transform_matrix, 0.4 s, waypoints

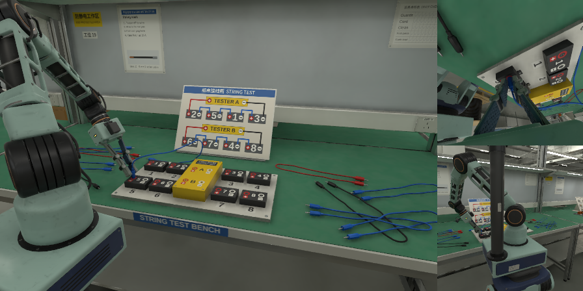R 406 130 914, -8 -57 -82, 99 -15 0, 15. Base. Camera -297 -491 1357, 86 35 -37, 38 -93 -1
matrix: 0.123 0.989 -0.081 0.406 0.809 -0.147 -0.570 0.130 -0.575 0.004 -0.818 0.914; gripper: 0.015
base: 0.000 0.000 0.000

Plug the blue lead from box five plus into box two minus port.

matrix: 0.123 0.989 -0.082 0.407 0.808 -0.148 -0.570 0.136 -0.576 0.004 -0.817 0.927; gripper: 0.028
